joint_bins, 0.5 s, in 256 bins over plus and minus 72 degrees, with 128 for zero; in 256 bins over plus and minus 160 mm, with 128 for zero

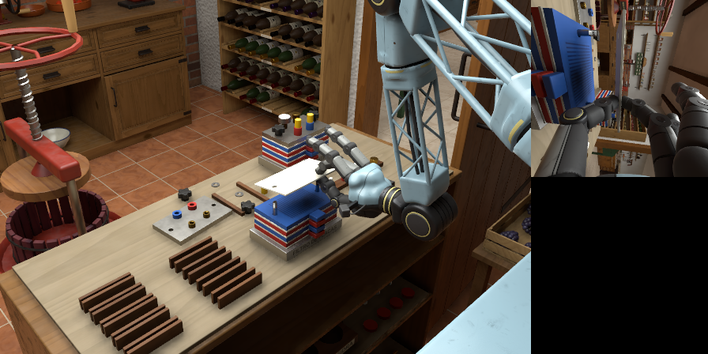R joints 19 64 -13 127 -28 -98 6, 701 -224 190, 99 3 -10, 10 0 99, 0, tips 0 -12 175, 30 94 176, 0 9 177, -30 99 175. Torso joints 686. Base. Camera -8 564 810, 65 -56 -51, -66 -75 -1

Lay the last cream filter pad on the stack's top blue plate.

129 132 129 126 129 125 127 0 128 128 128 128 128 128 128 128 128 128 128 128 128 128 128 128
